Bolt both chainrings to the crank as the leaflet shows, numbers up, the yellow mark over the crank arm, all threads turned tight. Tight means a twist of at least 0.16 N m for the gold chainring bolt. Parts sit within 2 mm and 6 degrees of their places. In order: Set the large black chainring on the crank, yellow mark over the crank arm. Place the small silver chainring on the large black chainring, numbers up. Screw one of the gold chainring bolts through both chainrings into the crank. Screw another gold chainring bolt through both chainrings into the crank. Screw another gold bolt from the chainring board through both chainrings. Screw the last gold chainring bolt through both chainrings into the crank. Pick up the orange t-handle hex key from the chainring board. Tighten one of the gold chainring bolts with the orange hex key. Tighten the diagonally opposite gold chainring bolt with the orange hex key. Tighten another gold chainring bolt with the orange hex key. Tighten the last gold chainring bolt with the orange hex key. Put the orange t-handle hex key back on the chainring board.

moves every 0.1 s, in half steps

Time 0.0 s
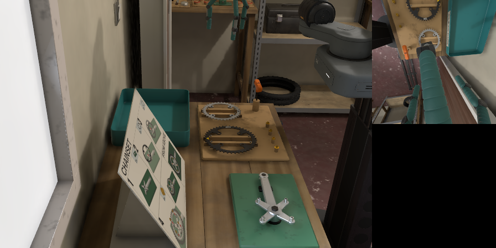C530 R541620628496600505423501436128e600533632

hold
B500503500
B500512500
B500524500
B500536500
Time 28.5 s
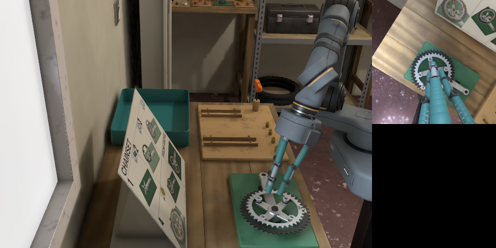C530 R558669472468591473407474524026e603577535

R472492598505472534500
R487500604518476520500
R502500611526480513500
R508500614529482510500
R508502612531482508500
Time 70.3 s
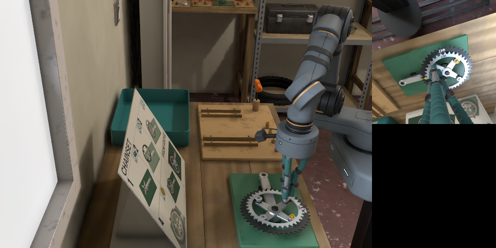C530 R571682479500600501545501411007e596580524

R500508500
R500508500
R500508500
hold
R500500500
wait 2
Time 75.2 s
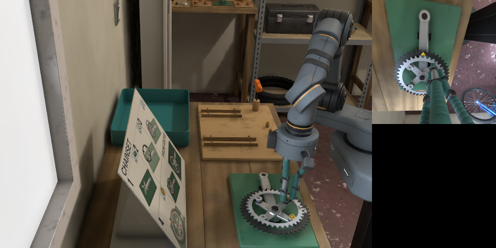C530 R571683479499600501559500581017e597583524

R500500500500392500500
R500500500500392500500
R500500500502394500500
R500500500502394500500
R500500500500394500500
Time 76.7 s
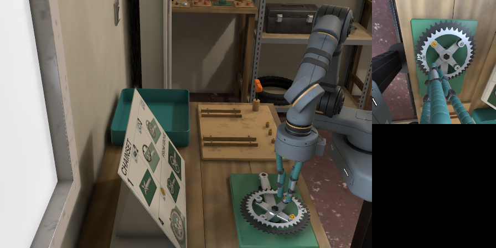C530 R571683479500600500433500426016e596580523

R500500500502394500500
R500500502502394500500
R500500500500392500500
R500500500500394500500
R500500500500402500500
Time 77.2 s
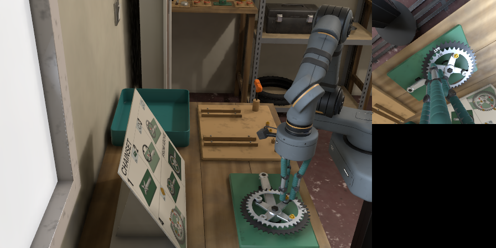C530 R572683479500600501526501404016e596580523

R500500500500416500500
R500500500500450500500
hold
R500500500502498500500
hold
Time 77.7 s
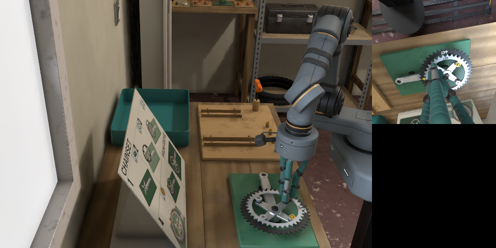C530 R572683479500600501555501416017e596580523

hold
R500500500498536500484
R500500500498574500500
R500500500500594500500
R500500500500602500500
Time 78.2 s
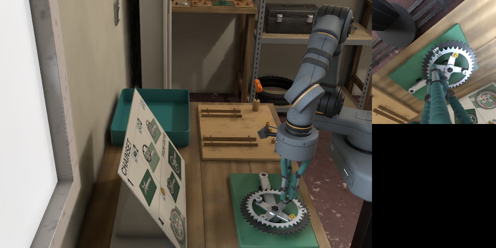C530 R572683479500600501503501400009e596580523

R500500500500606500500
R500500500500606500500e499508504
R500500500500606500500
R500500500498606500500
R500500500498606500500
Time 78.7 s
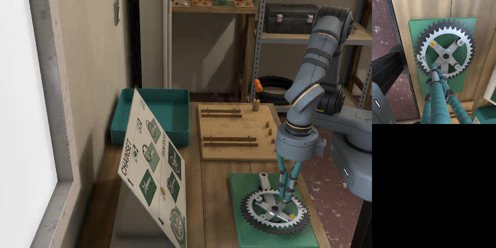C530 R572683479500600500417500444008e596581524

R500500500500606500500
R500500500500608500500
R500500500500606500500
R500500500498606500500
R500500500498606500500
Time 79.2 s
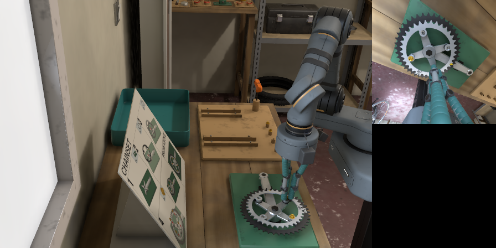C530 R572683479499600500408499540007e596581524

R500500500498606500500
R500500500500608500500
R500500500500608500500
R500500500498606500500e503506505
R500500500498606500500
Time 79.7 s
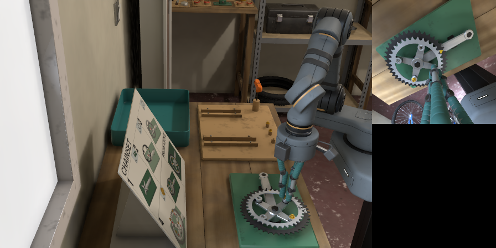C530 R572683479499600500485499599007e596582524

R500500500498606500500
R500500500500606500500
R500500500500608500500
R500500502498608500500
R500500502498606500500
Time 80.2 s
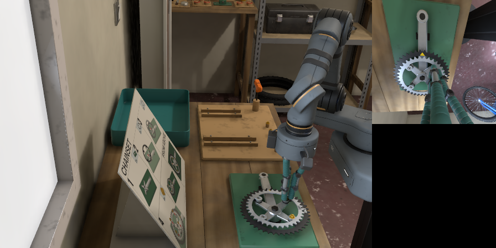C530 R572683479499600500576500565007e597583524

R500500500500606500500e504510501
R500500500500606500500
R500500502500606500500
R500500502500606500500
R500500502500598500500
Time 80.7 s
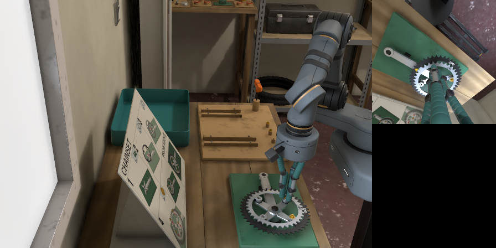C530 R572683479499600501596501472007e597584525

R500500502500578500510
R500500500500514500509
R500500500500448500500
R500500500500412500500
R500500500500398500500
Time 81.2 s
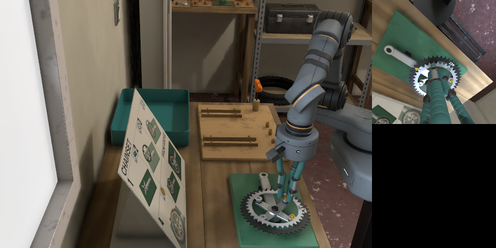C530 R572683479499600501600501495017e597584525

R500500500502394500500
R500500500502392500500
R500500500500392500500
R500500500500394500500
R500500500500394500500
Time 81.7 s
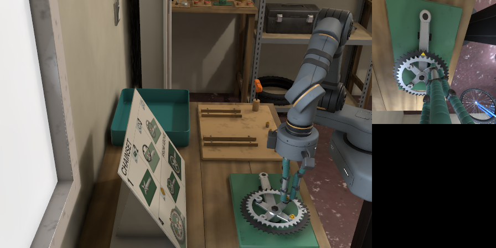C530 R572683479499600500557500582017e597583524

R500500498500394500500
R500500500500394500500
R500500500502392500500
R498500500502394500500
R500500500500394500500
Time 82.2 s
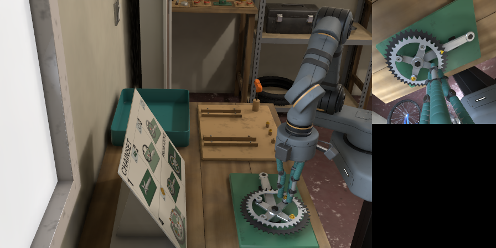C530 R571683479500600500461499592017e596582524

R500500500500394500500e502504502
R500500500500392500500
R500500500500392500500
R500500500502394500500
R500500500502394500500
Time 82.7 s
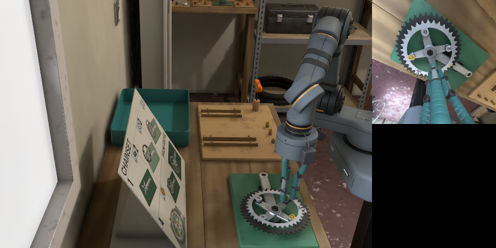C530 R572683479500600500401500516017e596581524

R500500500500394500500
R500500500500394500500
R500500500502394500500
R500500500502394500500
R500500500500392500500
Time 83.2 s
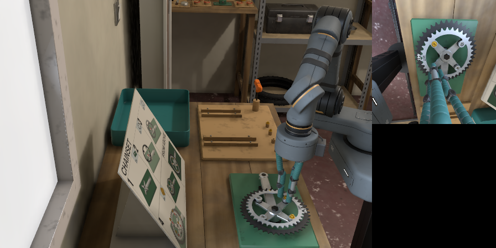C530 R572683479500600501434501425017e596581523

R500500500500394500500
R500500500502394500500
R500500500502392500500
R500500500500394500500
R500500502500404500500
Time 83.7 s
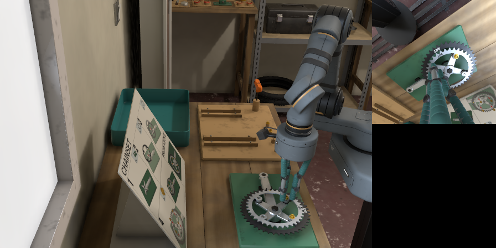C530 R572683479500600501527501404017e596580523

R500500500500418500500
R500500498500450500500
R500500500500482500500
hold
hold
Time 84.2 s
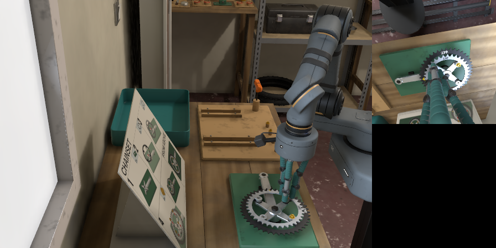C530 R572683479500600501555501417017e596580523

R500500500500536500484
R500500498500574500500
R500500500500594500500
R500500500500602500500
R498500500500606500500e499508504
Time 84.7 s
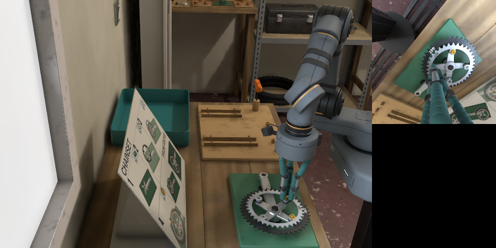C530 R572683479500600501483501401009e596580523

R500500502500606500500
R500500502500606500500
R500500502500606500500
R500500502500606500500
R500500500498606500500
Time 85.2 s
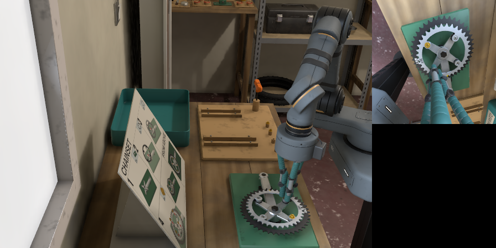C530 R572683479500600501408500461009e596581523

R500500500498606500500
R500500500500606500500
R500500500500606500500
R500500500500606500500
R500500500498606500500
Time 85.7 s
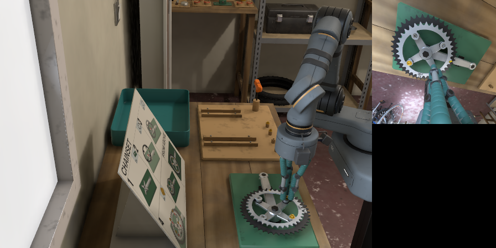C530 R572683479500600501418499557009e596581523

R500500500498606500500
R500500500498606500500e505510505
R500500500500606500500
R500500500498606500500
R500500500498606500500
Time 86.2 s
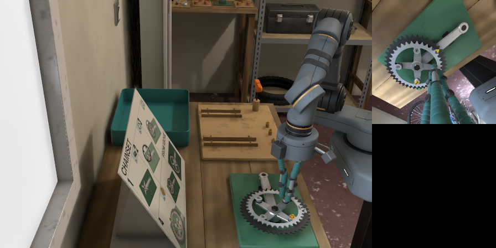C530 R572683479500600500504500600009e597583524

R500500500500606500500
R500500500500606500500
R500500500500608500500
R500500500500606500500
R500500500500606500500
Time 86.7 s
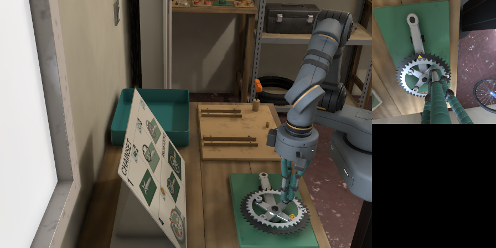C530 R572683479500600501586500551007e597583524

R500500502500606502500
R500500502500606500500
R500500502500606500500
R500500502500598500500
R500500502500576500510e505512503
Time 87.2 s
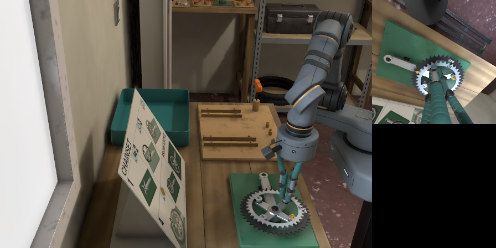C530 R572683479499600501591501459008e597584524

R500500502500514500509
R500500502500448500500
R498502498500410500500
R498502498500398500500
R502500500500396500500
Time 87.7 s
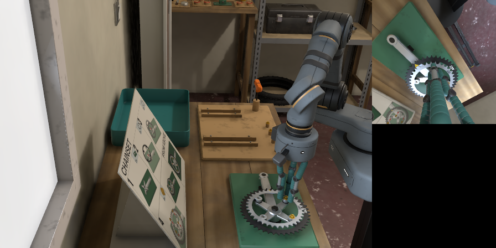C530 R571684479499600501598500518017e597584525

R500500500500394500500
R500500498500394500500
R500500500500394500500
R500498500500394500500
R500500500502394500500
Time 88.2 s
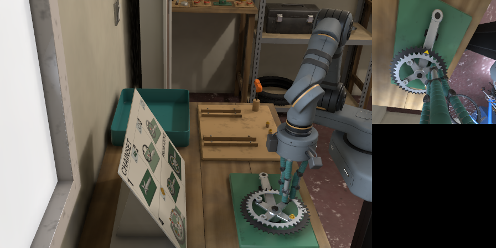C530 R572683479500600500538500592017e597583524

R500500500502394502500
R498500500500394500500
R500500500500394500500
R500500500500394500500
R500500500502394500500
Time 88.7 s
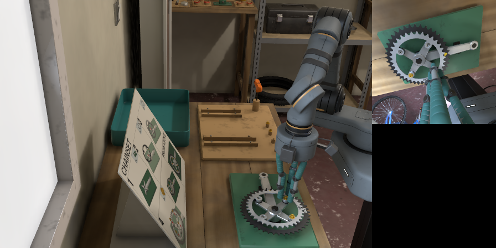C530 R572683479499600500442500582017e596582524

R500500500502394500500
R500500500500394500500
R500500500500394500500
R500500500502394500500
R500500500502392500500
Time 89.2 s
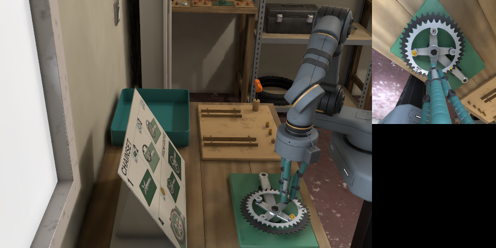C530 R572683479500600500400500495017e596581523

R500500500502394500500
R500500500500394500500
R500500500500394500500
R500500500502394500500
R500500500502394500500
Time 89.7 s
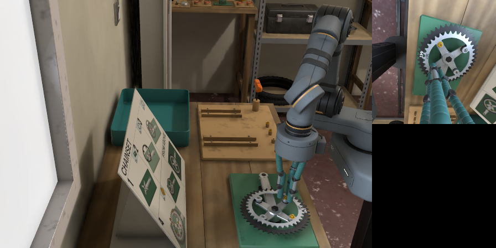C530 R572683479500600501450501413017e596580523

R500500500500394500500
R500500500500394500500
R500500500502396500500
R500500500502402500500e500506500
R500500500500416500500
